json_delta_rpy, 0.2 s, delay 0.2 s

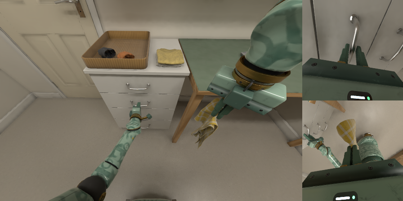R 429 -189 867, 0 0 -100, -64 -77 0, 3. L 711 87 530, 96 -4 -27, -27 1 -96, 20. Base. Head 0 50. Camera 273 0 1110, 64 0 -77, 0 -100 0

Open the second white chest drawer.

{"right": {"grip": 0.05}, "left": {"grip": 0.00}}
